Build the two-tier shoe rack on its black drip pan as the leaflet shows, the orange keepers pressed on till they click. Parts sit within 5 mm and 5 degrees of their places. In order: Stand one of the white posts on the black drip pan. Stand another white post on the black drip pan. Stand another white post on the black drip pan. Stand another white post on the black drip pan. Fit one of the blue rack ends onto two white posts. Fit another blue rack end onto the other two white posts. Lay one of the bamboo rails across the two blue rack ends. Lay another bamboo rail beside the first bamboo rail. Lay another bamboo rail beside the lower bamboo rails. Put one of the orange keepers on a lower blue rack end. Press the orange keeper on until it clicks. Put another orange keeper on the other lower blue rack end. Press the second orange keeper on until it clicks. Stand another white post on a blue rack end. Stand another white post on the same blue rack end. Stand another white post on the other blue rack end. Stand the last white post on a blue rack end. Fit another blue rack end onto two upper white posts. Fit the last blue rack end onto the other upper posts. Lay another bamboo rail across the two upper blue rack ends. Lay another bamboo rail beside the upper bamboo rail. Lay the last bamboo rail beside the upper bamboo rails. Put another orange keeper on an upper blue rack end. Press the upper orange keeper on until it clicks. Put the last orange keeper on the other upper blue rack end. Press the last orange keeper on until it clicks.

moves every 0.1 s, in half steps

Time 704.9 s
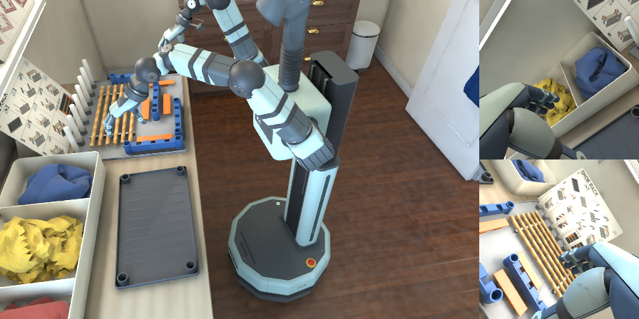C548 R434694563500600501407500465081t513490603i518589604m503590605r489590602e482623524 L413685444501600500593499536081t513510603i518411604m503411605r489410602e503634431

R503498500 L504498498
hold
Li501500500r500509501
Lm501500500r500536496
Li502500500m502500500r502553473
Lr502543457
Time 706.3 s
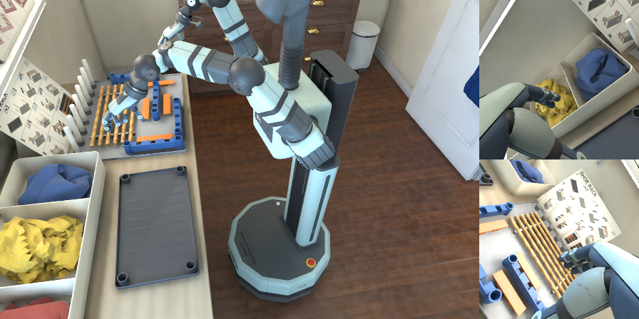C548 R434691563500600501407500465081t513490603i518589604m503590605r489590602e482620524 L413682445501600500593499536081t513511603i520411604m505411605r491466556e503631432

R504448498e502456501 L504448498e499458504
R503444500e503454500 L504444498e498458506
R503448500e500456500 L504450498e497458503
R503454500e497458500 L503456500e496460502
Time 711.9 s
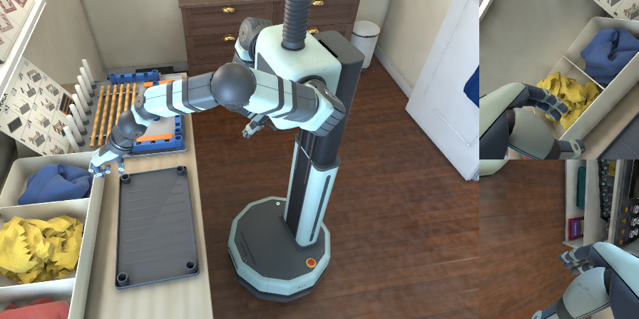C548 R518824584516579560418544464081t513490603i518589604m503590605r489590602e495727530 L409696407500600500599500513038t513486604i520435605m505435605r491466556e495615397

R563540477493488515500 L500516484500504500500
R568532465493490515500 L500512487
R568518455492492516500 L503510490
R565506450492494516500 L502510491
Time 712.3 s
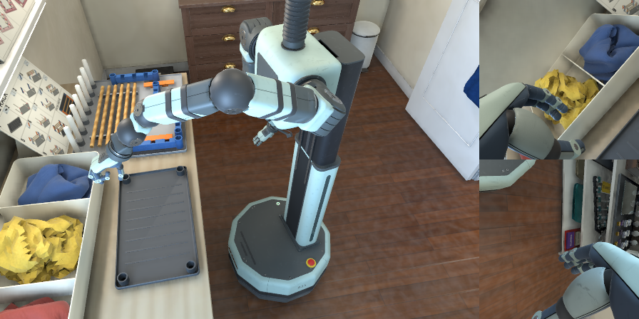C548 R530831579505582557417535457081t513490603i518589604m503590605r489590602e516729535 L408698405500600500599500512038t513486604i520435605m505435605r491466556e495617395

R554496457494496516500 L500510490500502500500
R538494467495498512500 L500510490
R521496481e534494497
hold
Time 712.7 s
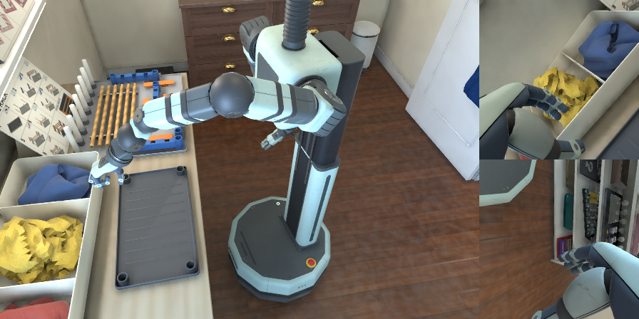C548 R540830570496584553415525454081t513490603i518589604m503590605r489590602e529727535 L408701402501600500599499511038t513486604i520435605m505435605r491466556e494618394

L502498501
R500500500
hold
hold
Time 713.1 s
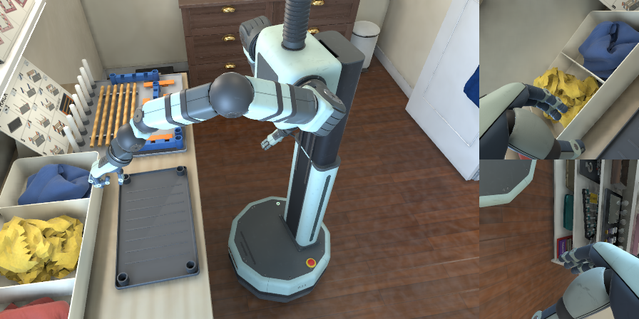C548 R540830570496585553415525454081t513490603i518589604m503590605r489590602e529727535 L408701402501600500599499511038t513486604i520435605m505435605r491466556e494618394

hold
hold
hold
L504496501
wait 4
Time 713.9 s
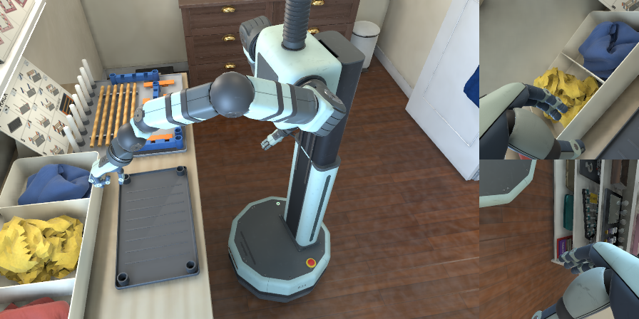C548 R540830570496585553415525454081t513490603i518589604m503590605r489590602e529727535 L409701403501600500599499511038t513486604i520435605m505435605r491466556e494618394

B503496495
B507488487
B513478476
B518468467
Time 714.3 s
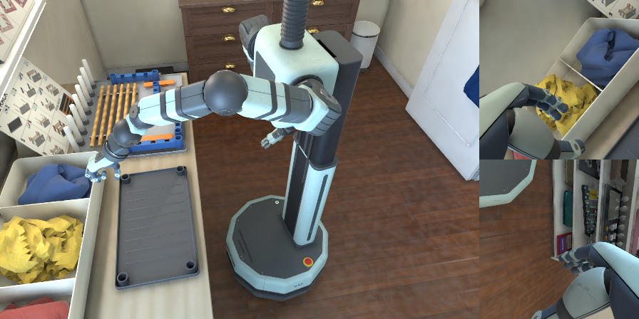C548 R540830572497584554414525456081t513490603i518589604m503590605r489590602e527727539 L405700407500600500600500508038t513486604i520435605m505435605r491466556e487618399

B523460458
B526453450
B529448444
B531443440
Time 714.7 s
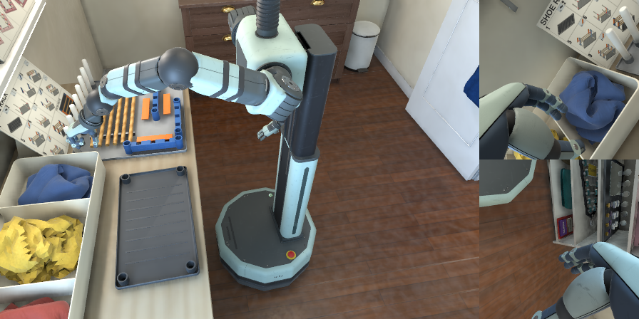C548 R536830585504584553409525467081t513490603i518589604m503590605r489590602e519727555 L381701440501600500600499496038t513486604i520435605m505435605r491466556e461618422

B533439436
B534438434
B534438433
L503498503 B533439435
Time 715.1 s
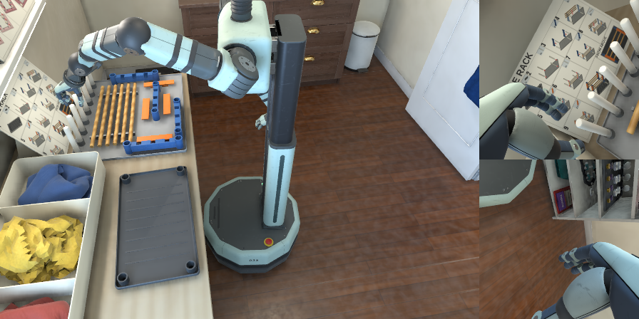C548 R534830608515585551404525487081t513490603i518589604m503590605r489590602e512727579 L352701498501600500597499475038t513486604i520435605m505435605r491466556e430618459

B532441438
R503500500502500501500 B530445442
B527450447
B524457454
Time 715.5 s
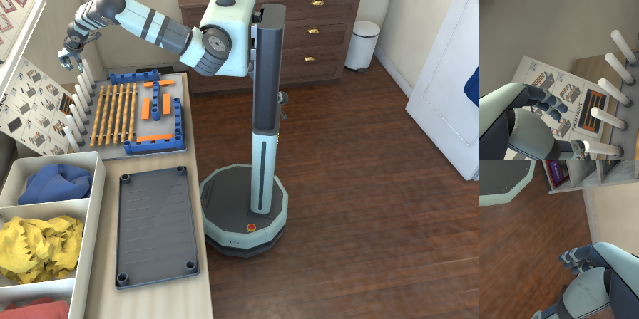C548 R536830624522584549403525502081t513490603i518589604m503590605r489590602e510727601 L339701543501600499592499460038t513486604i520435605m505435605r491466556e409618497

B520465462
B515474471
B510483481
B505492491
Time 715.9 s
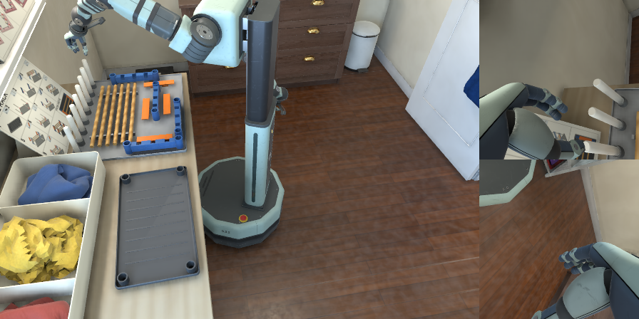C548 R539830636528584546404525512081t513490603i518589604m503590605r489590602e510727613 L335701576501600499587499451038t513486604i520435605m505435605r491466556e400618518

hold
hold
hold
hold
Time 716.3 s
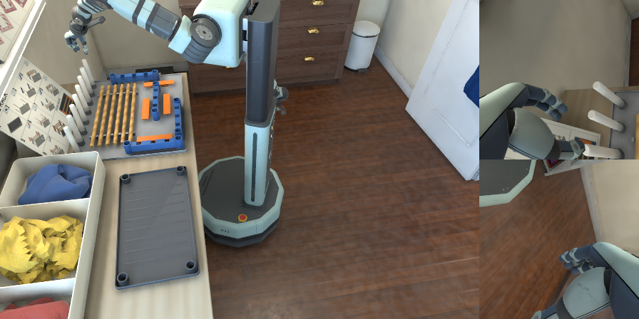C548 R539830635528584546404525512081t513490603i518589604m503590605r489590602e510727613 L335700576500600500587500451038t513486604i520435605m505435605r491466556e400618519

hold
hold
hold
hold
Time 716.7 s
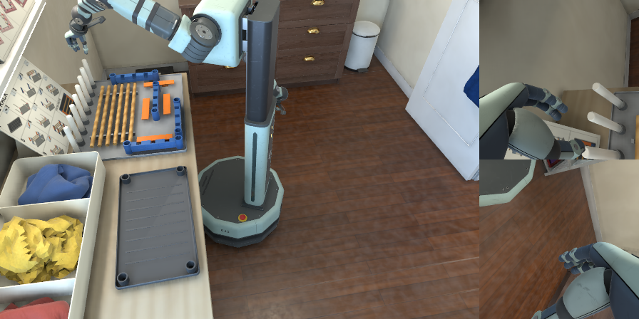C548 R539830636528584546404525512081t513490603i518589604m503590605r489590602e510727613 L335701577500600500587499450038t513486604i520435605m505435605r491466556e400618520

hold
hold
L493520489500504500500
L482544478500506500500
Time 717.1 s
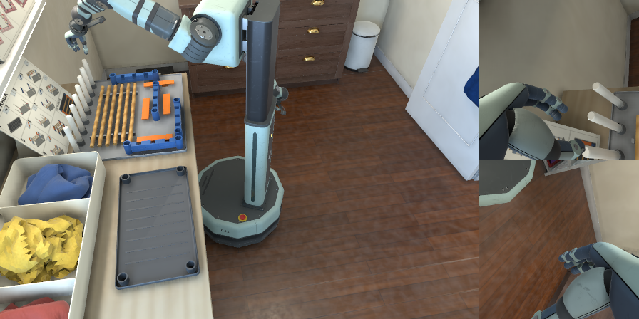C548 R539830636528584546404525512081t513490603i518589604m503590605r489590602e510727613 L334702576500600500586500450038t513486604i520435605m505435605r491466556e399619519

L472568464500508500500
L467574462500510500500
L472566464500510500500
L482548475500508500500
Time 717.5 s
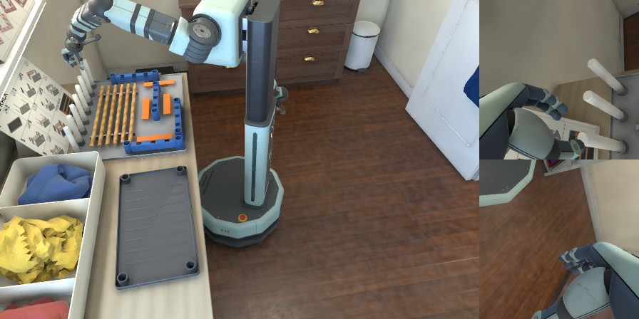C548 R539830635528584546404525512081t513490603i518589604m503590605r489590602e510727613 L328716569501600499583499444038t513486604i520435605m505435605r491466556e394629517

L493524486
L500508497500502500500
hold
L503498500
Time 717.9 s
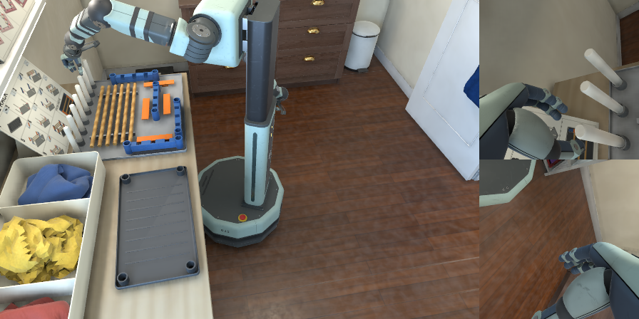C548 R539830635528584546404525512081t513490603i518589604m503590605r489590602e510727613 L327720568501600499582499442038t513486604i520435605m505435605r491466556e393632516

L501500498t500497500i500502500m500502500
L501510498t500494500i500505500m500505500
L503522500i500505500m500505500
L503534500t500495500i500505500m500505500
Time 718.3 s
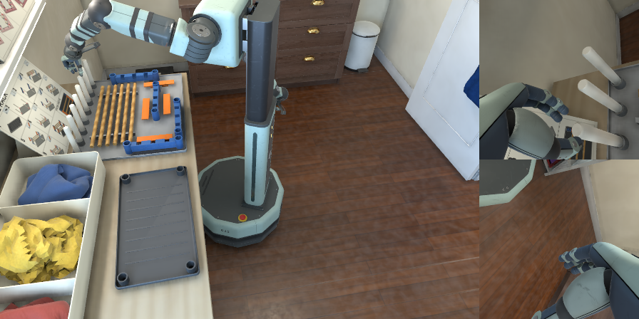C548 R539830635528584546404525512081t513490603i518589604m503590605r489590602e510727613 L327722567501600499582499442029t513481605i520439605m505439605r491466556e393633516

L500540500t500496500i500505500m500505500
L503538500t500496500i500505500m500505500
L503528500t500496500i500505500m500505500
L503514500t500496500i500505500m500505500
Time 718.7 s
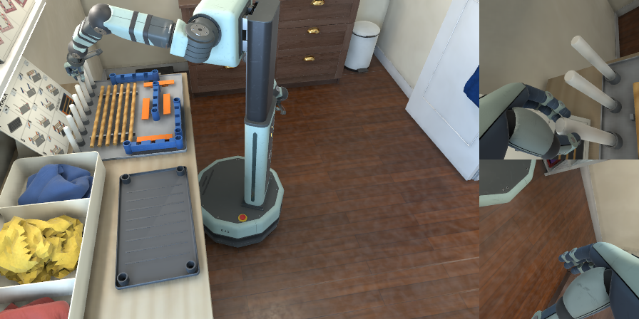C548 R539830635528584546404525512081t513490603i518589604m503590605r489590602e510727613 L327729568501600499582499442019t513476605i520445605m505445605r491466556e391638518

Lt500496500i500505500m500505500
Lt499500500i500506500m500501500
Lt500496499i500502499m500502499r500500499
L501500498t501490497i499502498m500503498r500500498
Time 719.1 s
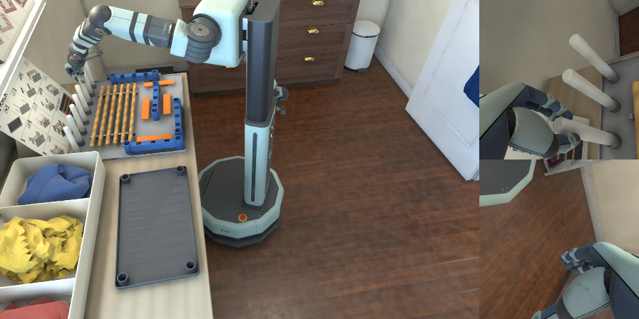C548 R539830635528584546404525512081t513490603i518589604m503590605r489590602e510727613 L327730568501600499582499442016t512477605i520449606m505448606r491466556e391639518

Lt501489497r500500497
Lt501491497i499503499
Lt501492498m500504498r500500498
L503494500r500500498
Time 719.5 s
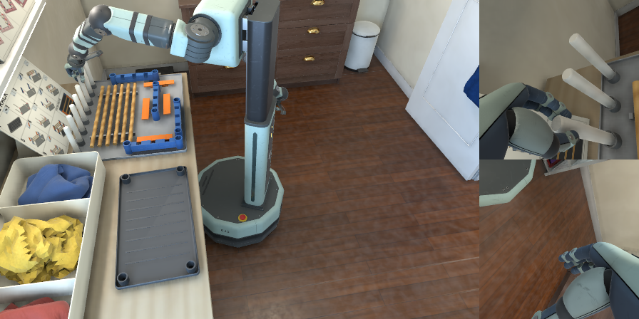C548 R539830635528584546404525512081t513490603i518589604m503590605r489590602e510727613 L327730568501600499582499442014t513474604i520448605m506448605r491466553e391639518

L501478498r500500498
L501456498
L504440498r500500498
L507432498
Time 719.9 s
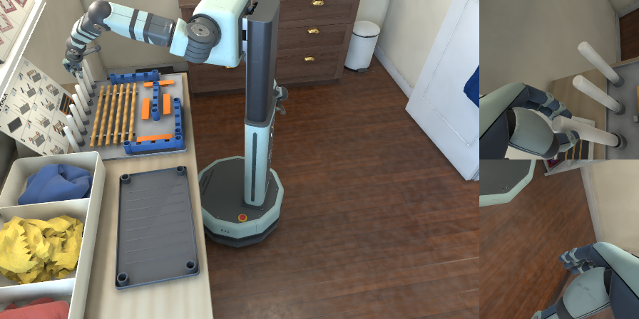C548 R539830635528584546404525512081t513490603i518589604m503590605r489590602e510727613 L327723567501600499582499442014t513474604i520448605m506448605r491466550e393633517

L519440493t501491498i499505499r500499498
L537456484r500499498
L556474476e517458457
L567484472r500499499
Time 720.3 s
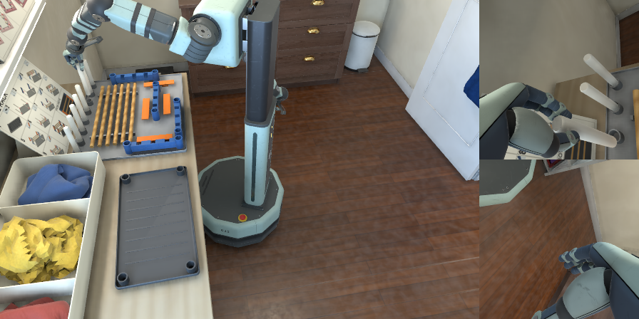C548 R539830636528584546404525512081t513490603i518589604m503590605r489590602e510727613 L334714565501600499582499442014t513474605i520448606m506448605r491465548e396624511

L561492473502500501500
L548496480
L526498490
hold
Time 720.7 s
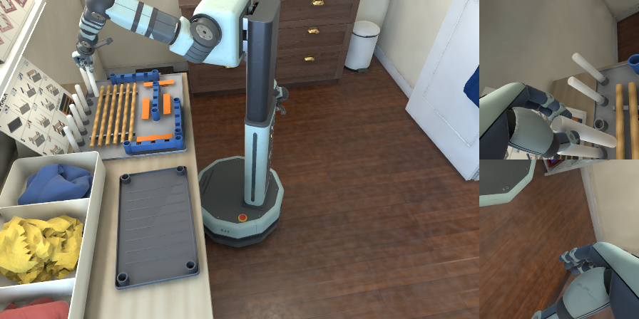C548 R539830635528584546404525512081t513490603i518589604m503590605r489590602e510727613 L343713561500600500582500442014t513474605i520448606m506448605r491464547e399619505

hold
hold
hold
B498501503
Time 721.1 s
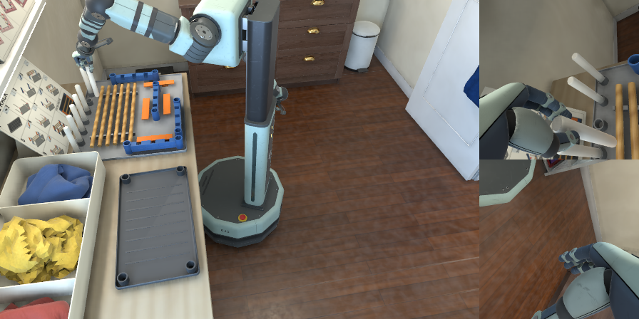C548 R539830635528584546404525512081t513490603i518589604m503590605r489590602e510727613 L343713561500600500582500442014t513474605i520448606m506448605r491464547e399619505

B494504511
B487509524
B479513537
B472517549
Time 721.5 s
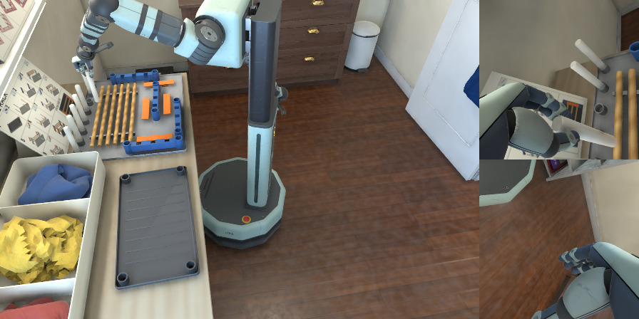C548 R538830634525584547403525506081t513490603i518589604m503590605r489590602e511726610 L347713549501600500585499448014t513474605i520448606m506448605r491464547e406619495

B466520559
B461523568
B458524573
B456526578
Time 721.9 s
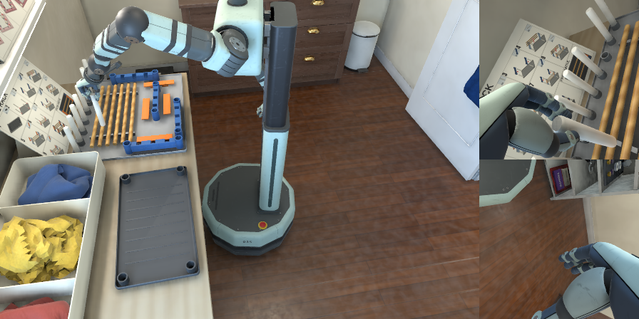C548 R536830628516584552404525488081t513490603i518589604m503590605r489590602e514726600 L365713508500600500593500464014t513474605i520448606m506448605r491464547e433619467

B454526581
B454526581
B455525578
B458525573
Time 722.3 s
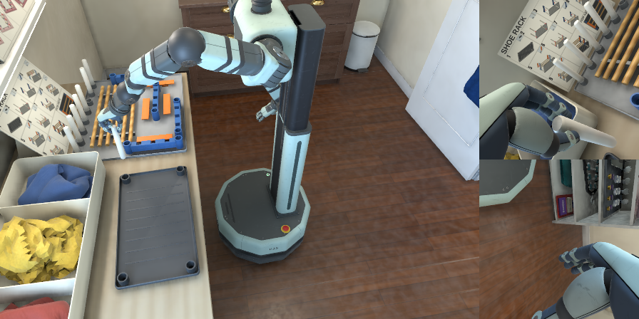C548 R535830622503584554409525467081t513490603i518589604m503590605r489590602e520726589 L396713465500600501599500487014t513474605i520448606m506448605r491464547e471619441

B462522566
B467520558
B473516547
B480513536
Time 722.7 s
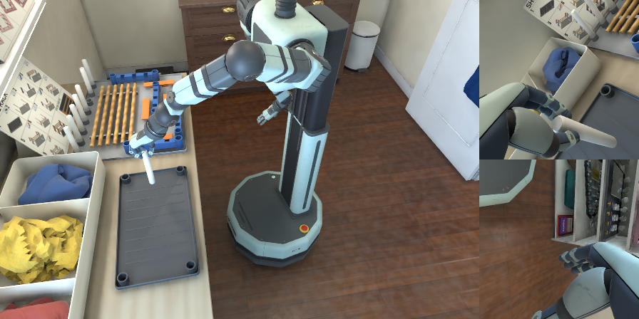C548 R536830616494584554416525452081t513490603i518589604m503590605r489590602e526727582 L426713438500600501600500504014t513474605i520448606m506448605r491464547e504619428

B487508524
hold
hold
hold
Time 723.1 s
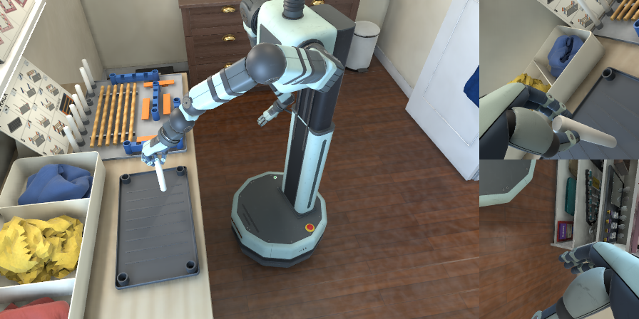C548 R536830615492584553418525448081t513490603i518589604m503590605r489590602e528727580 L434712433500600501600500508014t513474605i520448606m506448605r491464547e512619425

L506502484500492500500 B500500501
L520502460500484500500
L535504436500476500500
L538506423502470501500
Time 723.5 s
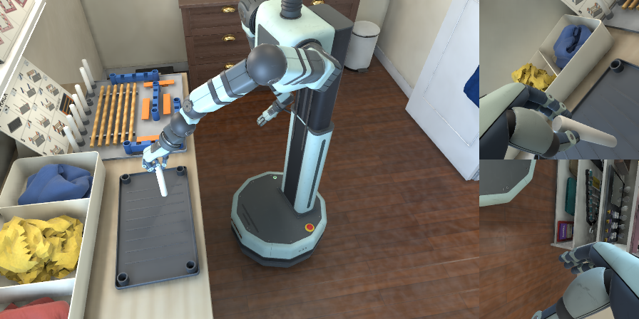C548 R536830616492584553418525448081t513490603i518589604m503590605r489590602e528726580 L436713426500600500598500518014t513474605i520448606m506448605r491464547e515619423

L539508413502466501500
L536508410502464501500
L537508408500464500500
L540508411500464500500
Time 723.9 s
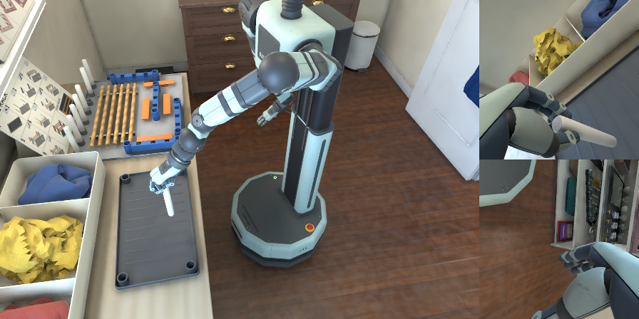C548 R536830615492584553418525448081t513490603i518589604m503590605r489590602e528727580 L444716407500600502591500542014t513474605i520448606m506448605r491464547e521621417

L540508411500464500500
L541508409500462503500i500505498m499503499r500500499e523518475
L540508411500464503500e523520475
L539508413500464503500
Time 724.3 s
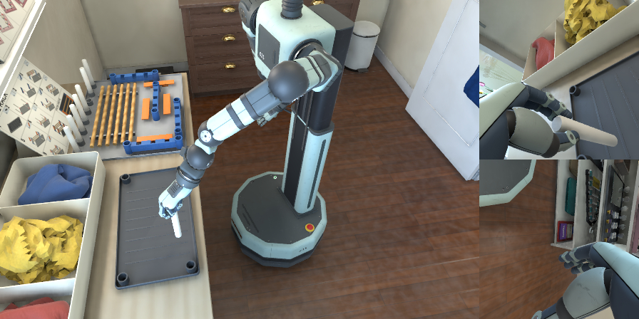C548 R536830615492584553418525448081t513490603i518589604m503590605r489590602e528726580 L451717391498600502579500562014t513474605i520448605m505448605r491464547e526624412

L536508416500466500500t500492498i499504499m500503500
L534508424500470500500
L526504441500476500500
L520502460500482503500
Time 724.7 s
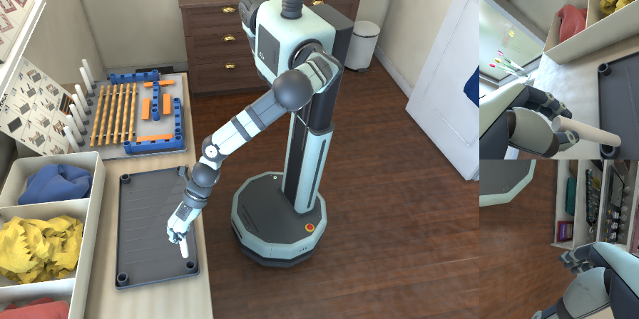C548 R536830615492584553418525448081t513490603i518589604m503590605r489590602e528726580 L459720372498600502561500579014t512474604i520448605m505447606r491464547e527627410

L511500481499490502500
hold
hold
L500496503500500500500
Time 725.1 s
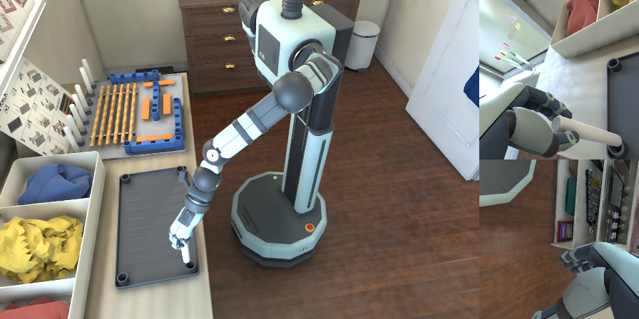C548 R536830615492584553418525448081t513490603i518589604m503590605r489590602e528726580 L460720369497600501557501582014t512474604i520448605m505447606r491464547e527628410

hold
hold
L500498503
hold
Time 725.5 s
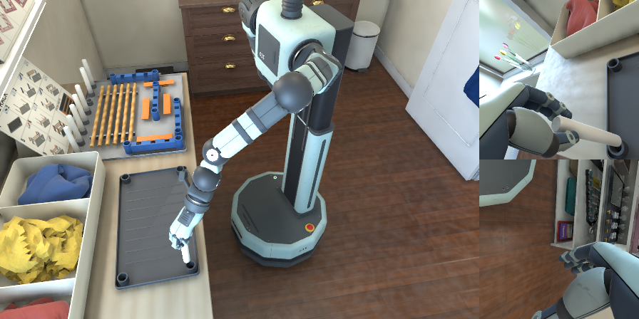C548 R536830615492584553418525448081t513490603i518589604m503590605r489590602e528726580 L460720369497600501557501582014t512474604i520448605m505447606r491464547e527628410

L502500504498500499500
L505504504495500496500
L506506505494500495500
L503506505491500495500t502493498m500504498
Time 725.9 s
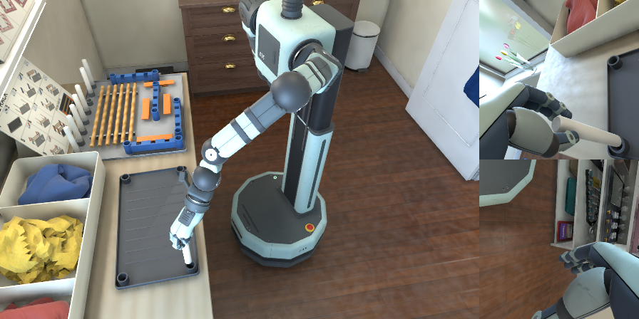C548 R536830615492584553418525448081t513490603i518589604m503590605r489590602e528726580 L461721369499600500557501582014t512474604i520448605m505447606r491464547e526628410

L503504505
L505504504497500497500
L503512503
L502526501
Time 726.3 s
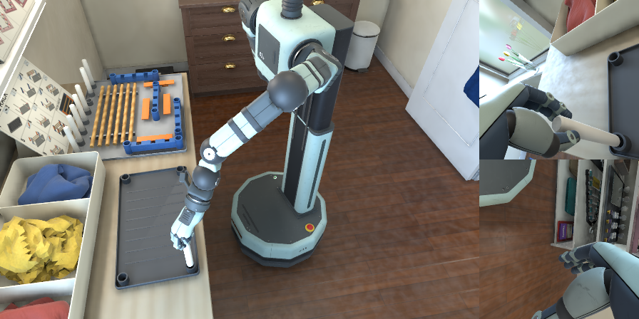C548 R536830615492584553418525448081t513490603i518589604m503590605r489590602e528726580 L461723370501600496557503582014t514474604i520448605m505448605r491464547e525628411

L500536503
L500536503
L500526503
hold
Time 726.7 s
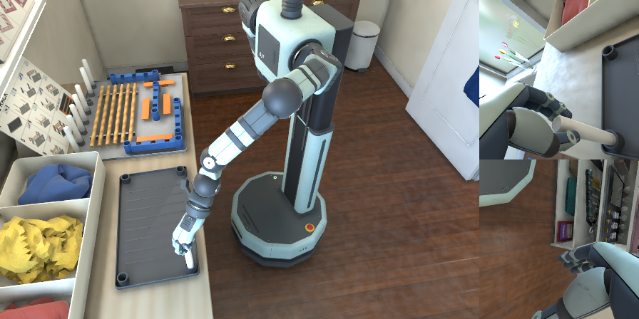C548 R536830615492584553418525448081t513490603i518589604m503590605r489590602e528726580 L461729370501600496557502582014t514474604i520448605m505448605r491464547e522633410

L502500501
hold
hold
L500498503t500496499i500502499m500501499
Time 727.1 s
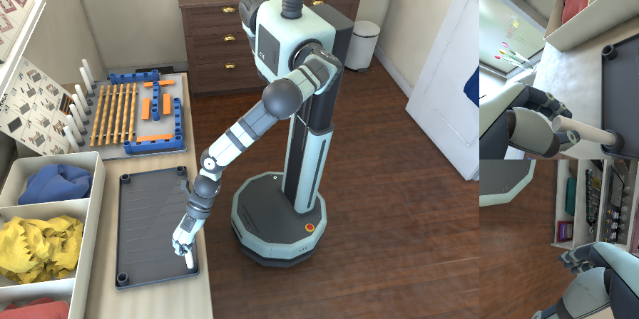C548 R536830615492584553418525448081t513490603i518589604m503590605r489590602e528726580 L461730370501600496557503582014t514474604i520448605m505448605r491464547e522633410

L500496503t500501500i500501500m500501500
L500494503i500499500m500499500
L502490501
L502476501t500501500i500498500m500499500
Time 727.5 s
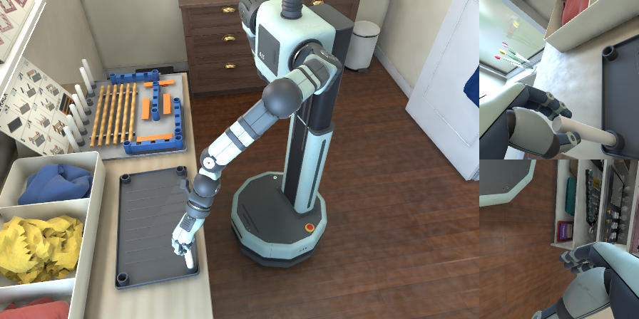C548 R536830615492584553418525448081t513490603i518589604m503590605r489590602e528726580 L461729370501600496557503582017t513476605i520447605m505447605r491464547e522633410

L502460501m500498500
L502440501t500505500i500495500m500495500
L502428501500502500500t500508500i500492500m500492500r500501504
L500416497t500509500i500491500m500491500r500501505
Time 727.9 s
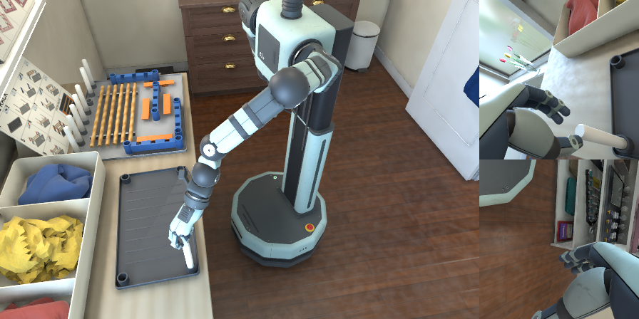C548 R536830615492584553418525448081t513490603i518589604m503590605r489590602e528726580 L461717370501600496558503581029t513482605i520440606m505440606r491465549e526626411

L499414492502502501500r500500505e529464506
L498426490502502501500t499503500r500501505
L498446493
L500468497500502500500r500501503
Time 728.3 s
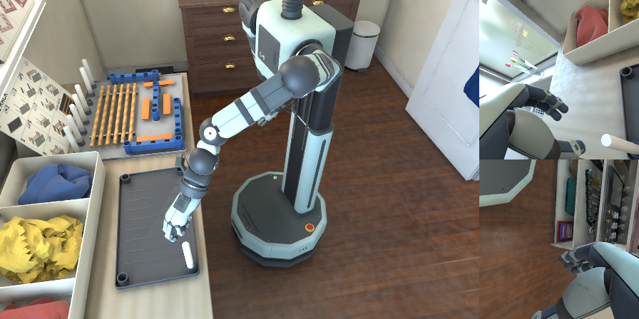C548 R536830615492584553418525448081t513490603i518589604m503590605r489590602e528727580 L460704368500600497559503581038t513486605i520436606m505436606r491466554e530620413

hold
hold
hold
B500500499
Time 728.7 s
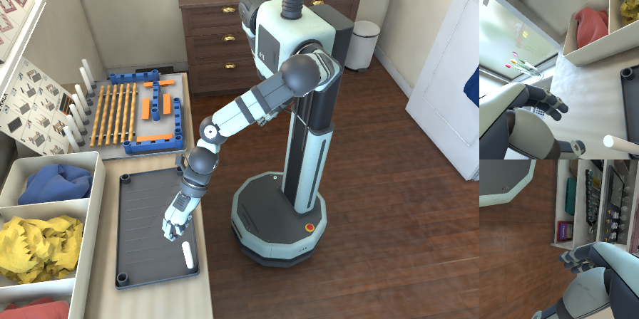C548 R536830615492584553418525448081t513490603i518589604m503590605r489590602e528727580 L460703367500600497559503580038t512486605i520436606m505436606r491466556e531619413

B502495493
B505486483
B510475470
B514464457
